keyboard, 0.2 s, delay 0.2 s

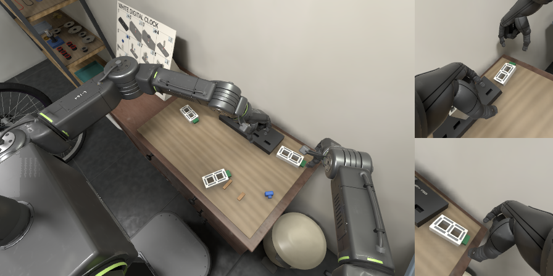R 273 591 285, -17 98 12, 59 0 81, 39, tips 12 4 104, 13 74 106, 5 36 62, -9 34 56, -18 33 50. L 112 559 345, 7 97 -24, -88 -5 -48, 26, tips 12 -12 104, 13 -66 105, 6 -36 62, -9 -35 53, -18 -33 48. Base. Camera 696, -8 85 53, 100 9 0

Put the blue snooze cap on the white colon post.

R> x1 L> d7 f19 s37 k5 e5 l2
